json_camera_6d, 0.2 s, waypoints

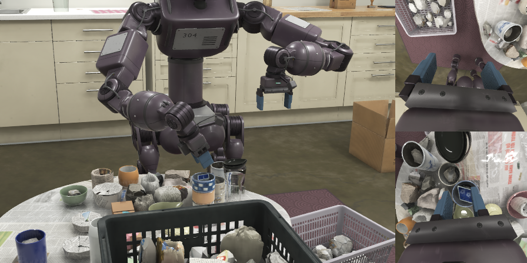R 19 90 1558, 42 78 46, 42 29 -86, 40. L 273 -95 1769, -1 95 31, -97 7 -23, 94. Camera 769, 1 -95 -31
{"right": {"position": [0.019, 0.090, 1.558], "rotation": [0.807, -0.554, 0.205, 0.417, 0.287, -0.863], "gripper": 0.040}, "left": {"position": [0.273, -0.095, 1.769], "rotation": [0.243, 0.302, -0.922, -0.970, 0.068, -0.234], "gripper": 0.094}}

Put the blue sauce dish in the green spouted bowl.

{"right": {"position": [0.023, 0.098, 1.555], "rotation": [0.808, -0.552, 0.205, 0.414, 0.284, -0.865], "gripper": 0.040}, "left": {"position": [0.273, -0.095, 1.769], "rotation": [0.243, 0.302, -0.922, -0.970, 0.067, -0.234], "gripper": 0.094}}
